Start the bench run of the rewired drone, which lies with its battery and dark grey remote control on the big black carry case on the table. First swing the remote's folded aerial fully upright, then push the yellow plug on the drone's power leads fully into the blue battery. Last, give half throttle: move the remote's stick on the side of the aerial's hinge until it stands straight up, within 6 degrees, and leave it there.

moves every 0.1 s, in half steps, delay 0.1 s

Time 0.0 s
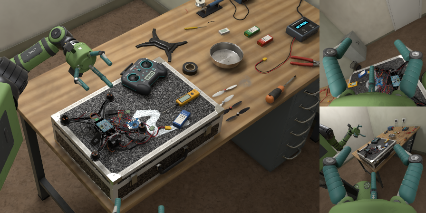C547 R497765415502507600595470500102e434794359 L468781539565507424424505435102e374806553

hold
L503502501
L511510506502500504500
L528526514502498510500e525504511
L549546527505496517500e544508520
L572568538509492526500e564510526
L592588551514490537500e581506536
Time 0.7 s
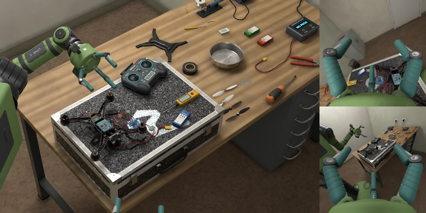C547 R497765415502507600595470500102e434794359 L472785541565512425425502434102e376806554

L609602564520486546500e597498542
L619614577527482551500e610490548
L622620593533476560500e618478549
L617620612539468564500e620466550
L603610636545460568500e618452549
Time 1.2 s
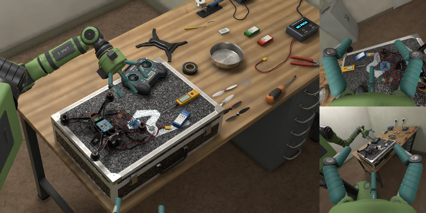C547 R497765415502507600595470500102e434794359 L494806554564543436433490427102e395806562

L583594658551454567500e610442546
L560570677554448564500e600434543
L535544688556444558500e587428538
L510518692554442553500e572428534
L490498681551444545500e556430528
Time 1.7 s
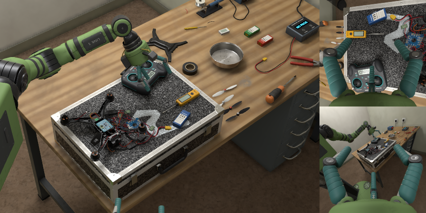C547 R497765415502507600595470500102e434794359 L509822584550583475463495407102e417795571

L476482664545448537500e543438523
L471476633536456528500e530450518
L473478597528468518500e519464513
L482484558518480512500e510480507
hold
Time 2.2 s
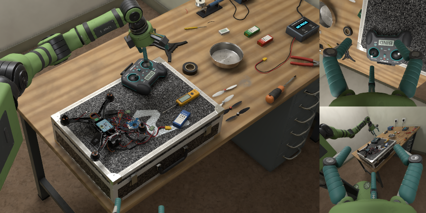C547 R497765415502507600595470500102e434794359 L505819612533594511491515401102e426784575

hold
hold
L500500500500500500500
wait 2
L496538500
L493574499500498500500
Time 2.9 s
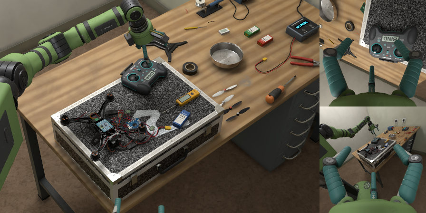C547 R497765415502507600595470500102e434794359 L504818614531594514493517402102e426782575

L490594498
L495586498
L497562499
L500544500
L500532500
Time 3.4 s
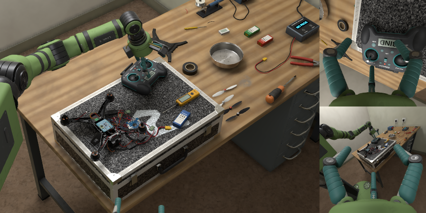C547 R497765416502507600595470500102e434794359 L503833614531594515494517402102e424788573

L500526500
L500520500
L500520500498500501497
hold
hold
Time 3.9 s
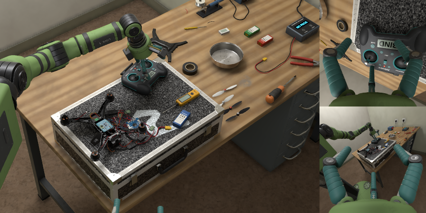C547 R497765415502507600595470500102e434794359 L503835614531594515494517402101e425789573

hold
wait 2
L494520487
L487520475e476526491
L482522464
L480522461
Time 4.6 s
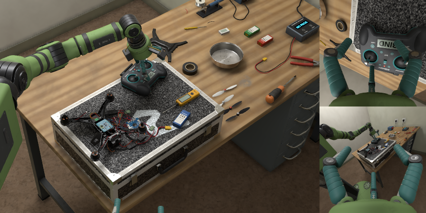C547 R497765415502507600595470500102e434794359 L502835612531594515494517402101e424789573

L484522470
hold
hold
L497522497
hold
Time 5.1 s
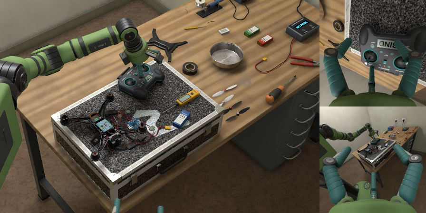C547 R497765415502507600595470500102e434794360 L500835608531594515494517402101e420792572

hold
L497488497
L495456498
L486436502491496504500
L475430509484492509500
L455456511476488515500
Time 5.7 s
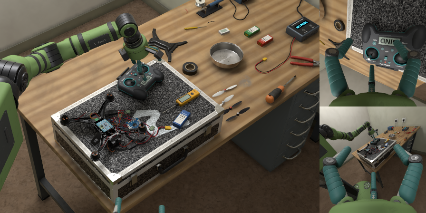C547 R497765416502507600595470500102e434794359 L500831608530594514494516401099e419791573

L460480509478490514500
hold
hold
hold
hold
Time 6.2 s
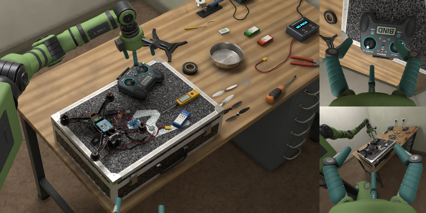C547 R497765416502507600595470500102e434794359 L494826610523597504499504400099e420786575

L488502503495496504500
L475506507489494509500
L455512513478488514500
L442514517468484521500
L431516517462482523500
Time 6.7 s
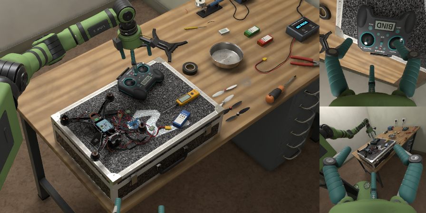C547 R497765415502507600595470500102e434794359 L491826610519598500502499400099e421784576

L429514518459480527500
L431514517461482526500
L435512516463482525500
L447508513471486519500
L464504507
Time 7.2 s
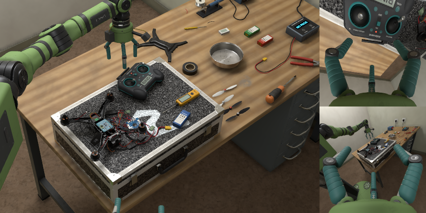C547 R497765415502507600595470500102e434794359 L477829614503596473517473405099e427776577

hold
hold
hold
hold
L500524496500498500500
L500544491
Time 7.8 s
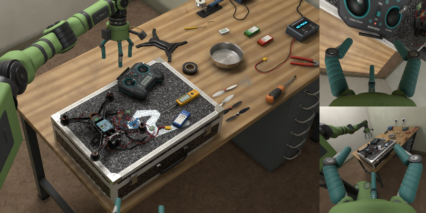C547 R497765415502507600595470500102e434794359 L473830615500595468521469407099e431772577

L499558487497498499500
L499554487
L499546487
L501540487
L500528491
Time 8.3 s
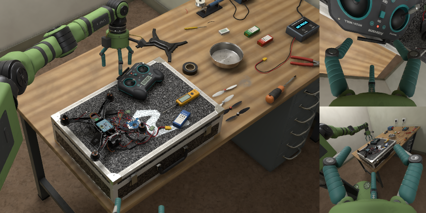C547 R497765416502507600595470500102e434794359 L473838613501595467522468408099e431776576

hold
hold
hold
hold
hold
L501502497501500502496
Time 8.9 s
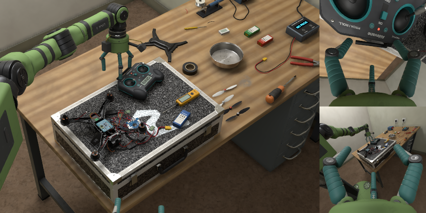C547 R497765415502507600595470500102e434794359 L473842612501595467522468408099e430778575

L502502495501500502489
L502508495
L503516497503500501490
L504518498512500497500
L502518499522500495496e430540505
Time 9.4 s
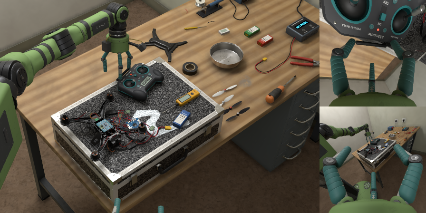C547 R497765415502507600595470500102e434794359 L473840611501594466522467408088e430778576

L502514499532500493493e408548503
L502512499540498491500e403552497
L500510500546498491500
L499508498551496491490
L497508497552494490500
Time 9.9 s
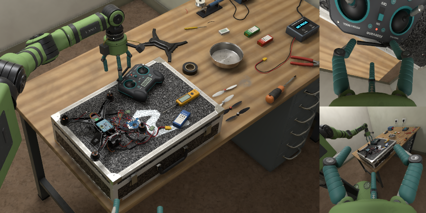C547 R496765415502507600595470500102e434793360 L474838610508598484520483404085e416785577

L496508495552492490500
L495506493551492491490
L494506492551490491500
L493506490551488493490
L493506488550486494500
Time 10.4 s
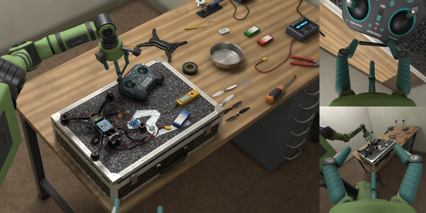C547 R496765415502507600595470500102e434794360 L474834608518597516525511404075e402791574

L492508486550484495490
L492506486549482496490
L492508486545482498500e474508490
L493510490532486499500e483502496
L496514495
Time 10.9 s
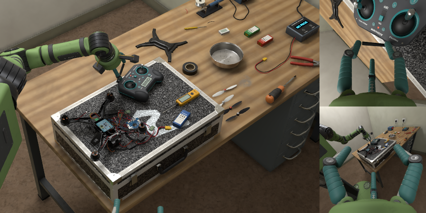C547 R497765415502507600595470500102e434794360 L472831606520587546537537415063e394795570

hold
hold
hold
L497516503502500504510
L497506508495504504500
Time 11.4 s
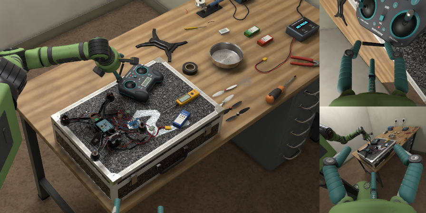C547 R497765415502507600595470500102e434794359 L472831605520584550539540417063e393795571

L497498512489506505511
L499496512477508503500
L502500505469506498500
L504506498463506495500
L507512495460504494500
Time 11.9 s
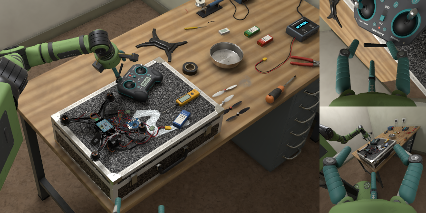C547 R497765416502507600595470500102e434794359 L472832606520590539536530412074e393794571

L507516495458506494503
L507516495459506496500
L505516496458506499495
L505514496458506503490
L505514496459508505500
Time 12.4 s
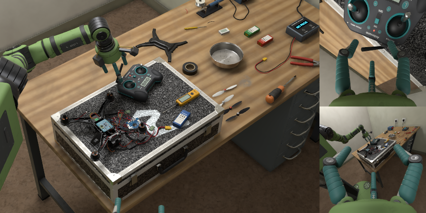C547 R497765415502507600595470500102e434794359 L473834605523597512533504406069e396794572

L505514498459508507500
L503524497
L503530497484502503487
L500530491502498499500
L496534486513494501490
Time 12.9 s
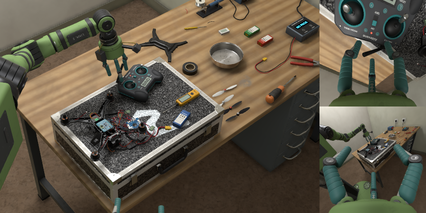C547 R497765415502507600595470500102e434794359 L474836605521597491529485405056e403790574

L495534485521490502490
L496534486525488502490
L494534487525484502490
L494534487526480504490
L493536488526474504500
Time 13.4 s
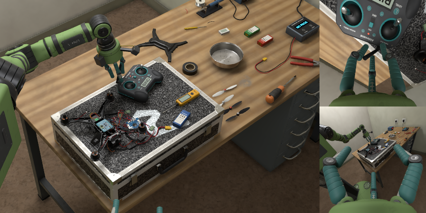C547 R496765414502507600595470500102e434794360 L475835602525597503535494407037e399793572

L493536488525468507490
L492536486523462507500
L492536491519458509500e498526481
L491538489517456510500e504524483
L493538490513456510500e507514490
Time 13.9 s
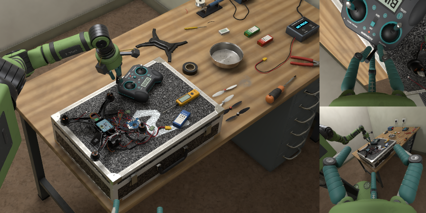C547 R496765415502507600595470500102e434794359 L474834599523595521555505416027e396796570

L494538492510468509500e503504497
L494538496506480508500
L495538498
hold
hold
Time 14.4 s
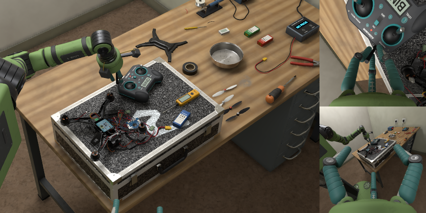C547 R496765415502507600595470500102e434794360 L474834598518594528568508427027e397797569

hold
L495534502502508510503
L493530503502516510508
L493524503502524510500
L490514507501526508500
L492494506502520504500
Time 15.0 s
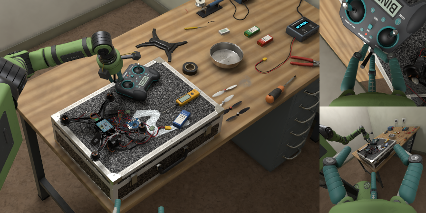C547 R497765415502507600595470500102e434794359 L473836598518595527562511422034e396797570

L495476504
L498446501
L502418499
L500398500e511454530
L500396500e513446534
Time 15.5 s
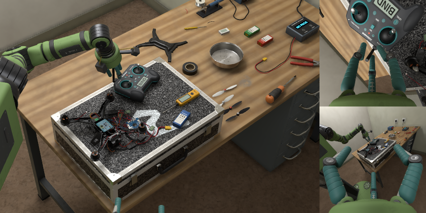C547 R497765415502507600595470500102e434793359 L473828599519595526556511418037e395794571

L498422501
L500454500
hold
hold
hold
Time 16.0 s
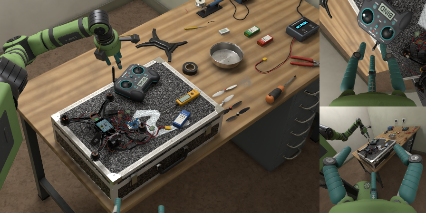C547 R497765415502507600595470500102e434794359 L473815598519595526556512418039e397787576

hold
L534510478495510504503
L568520455493520510507
L599528432490528513500
L609532426490532513503
L604530428490530511500
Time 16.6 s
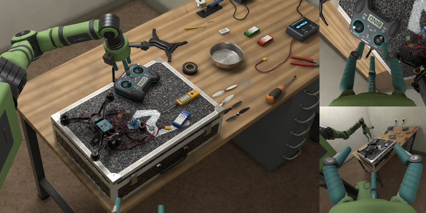C547 R497765416502507600595470500102e434794359 L482818592517596521547511412049e404784578

L594526435490528511500e593396523
L582522442491526508503e588350520
L564518457492520508500e589306509
L550514469493514505500
L542512475495510504500
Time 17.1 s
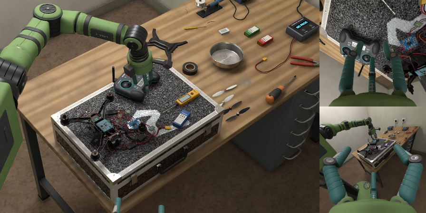C547 R497765416502507600595470500102e434794359 L499823580512598513529509405052e422760582

L543512474495510504500e583400461
L547514468495512504503e585434456
L566518456492518508500e601454442
L586524442491524508503
L604528428490530511500
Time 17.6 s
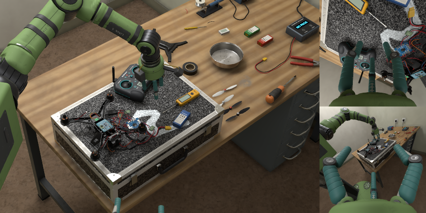C547 R497765416502507600595470500102e434794359 L508826574509599509521507403058e439738575

L606534423488530512503e635518399
L589532430490528511500e624506384
L564526448491520508500e609492376
L544510470495512502500e578482394
Le542486436
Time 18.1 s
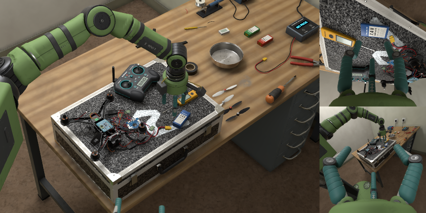C547 R497765416502507600595470500102e434794359 L525832561501600502503502400062e463738555

hold
hold
hold
hold
hold
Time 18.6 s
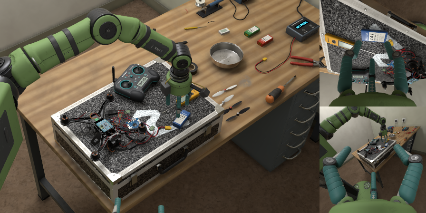C547 R497765416502507600595470500102e434794359 L527831561502600501502501400062e469736547

hold
hold
hold
L497496503500502500500
L490490511
L481480521498506501500
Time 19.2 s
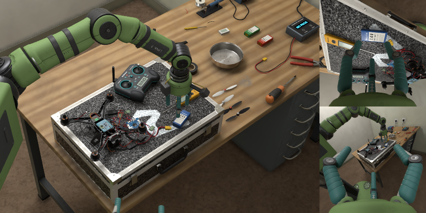C547 R497765416502507600595470500102e434794359 L527831561502600501502501400062e468736547

L470470531496508502500e466482541
L459460540493512503500e452482556
L449456542490514502500e437482569
L441452544487518501500e425484577
L434452540487522499500e412492582
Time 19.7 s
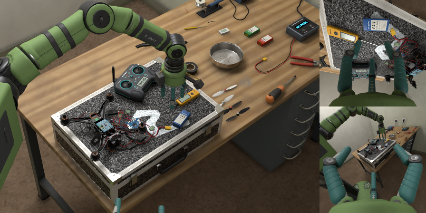C547 R497765415502507600595470500102e434794360 L522825566501600498496498400062e462733555

L431454532486528498500e400504585
L434458524486534493500e395522585
L438464514486538489500e394540582
L450470505486540484500e396556572
L460474494489542481500e402570561
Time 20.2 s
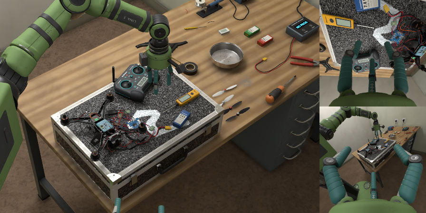C547 R497765415502507600595470500102e434794360 L509816573503599488477489403062e443734572

L474478485491544475500e412590549
L488478477494544472500
L500478474498540470500
L511476471502536469500
L519474470503532468500e472602501
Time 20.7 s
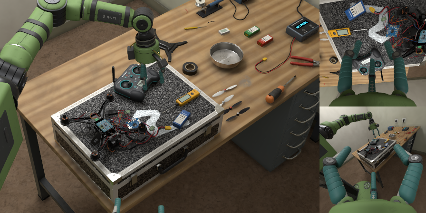C547 R497765415502507600595470500102e434794360 L504812570514597480449490415062e426750582

L524474470503528468500e484596494
L525472472504522470500e493592488
L524474474504518474500e500578485
L520478480504512479500e504562485
L518482486504508483500e505544487
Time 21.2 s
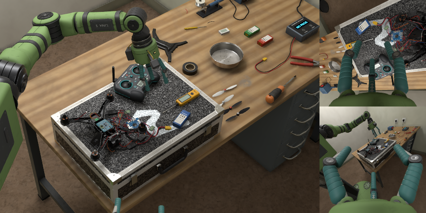C547 R497765415502507600595470500102e434794359 L508807565530593478433504425062e422769581

L511488491e505526491
L507494495502504495500e504516494
Le504504498
hold
L500500500
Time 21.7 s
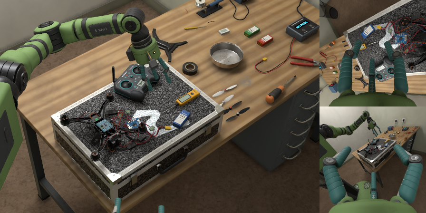C547 R497765415502507600595470500102e434794359 L510804563536591478431510428062e423775579

hold
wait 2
L501504502
L503512507501498502500e505508496
L508524514500498504500e512514493
L513536519501498506500e519522487
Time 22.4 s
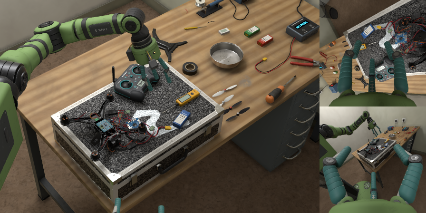C547 R497765415502507600595470500102e434794359 L510804563536591478431510429062e423775579

L516550521501500508500e528528483
L520562520502500510500e534534478
L524572516504502514500e544536472
L529578507505506515500e555536465
L533578496508510518500e566530460
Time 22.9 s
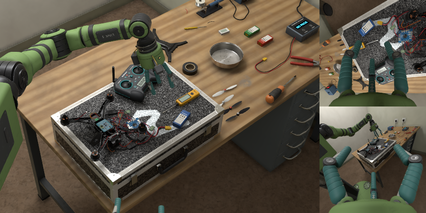C547 R497765416502507600595470500102e434794359 L513814567531593479431507428062e428780576

L536576488509514520500e574526454
L539568479511518521500
L541556473516520521500
L542542471518522521500
L540528472521524519500
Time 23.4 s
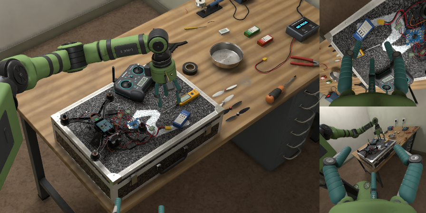C547 R497765416502507600595470500102e434794359 L520828565516597482424501435062e442785567

L537514475521522517500
L535502480520522515500
L531494486518518512500e554472463
L524490490515514509500
L517490495513510505500
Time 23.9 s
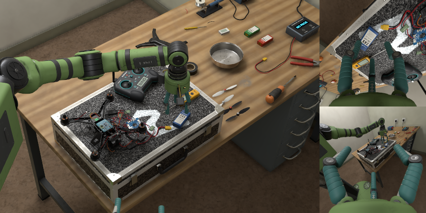C547 R497765415502507600595470500102e434794359 L526832560504600493416499446062e456782557

L511492495508506503500
hold
hold
hold
L501530502501500502500
